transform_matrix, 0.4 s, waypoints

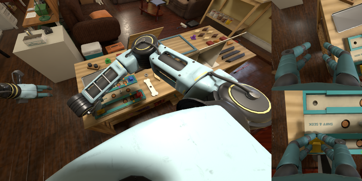R 378 88 81, 33 -2 -94, -7 -100 0, 1, tips 19 -9 130, 19 8 129, -19 17 132, -19 -18 132. L 543 301 165, 40 -13 -90, -31 -95 0, 32, tips 19 24 131, 19 -23 131, -19 -24 131, -19 24 131. Base. Camera 112 -28 604, 43 -23 -88, -47 -88 0
right matrix: 0.940 -0.067 0.333 0.378 -0.063 -0.998 -0.023 0.088 0.334 0.000 -0.943 0.081; gripper: 0.001; thumb: 0.019 -0.009 0.130; index: 0.019 0.008 0.129; middle: -0.019 0.017 0.132; ring: -0.019 -0.018 0.132
left matrix: 0.859 -0.314 0.404 0.543 -0.284 -0.949 -0.134 0.301 0.426 0.000 -0.905 0.165; gripper: 0.032; thumb: 0.019 0.024 0.131; index: 0.019 -0.023 0.131; middle: -0.019 -0.024 0.131; ring: -0.019 0.024 0.131
base: 0.000 0.000 0.000

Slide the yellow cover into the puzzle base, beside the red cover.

right matrix: 0.890 -0.067 0.451 0.375 -0.061 -0.998 -0.028 0.087 0.451 -0.002 -0.892 0.074; gripper: 0.000; thumb: 0.019 -0.010 0.129; index: 0.019 0.009 0.129; middle: -0.019 0.008 0.129; ring: -0.019 -0.009 0.128
left matrix: 0.859 -0.314 0.404 0.543 -0.284 -0.949 -0.134 0.301 0.426 0.001 -0.905 0.165; thumb: 0.019 0.025 0.131; middle: -0.019 -0.025 0.131; ring: -0.019 0.025 0.131
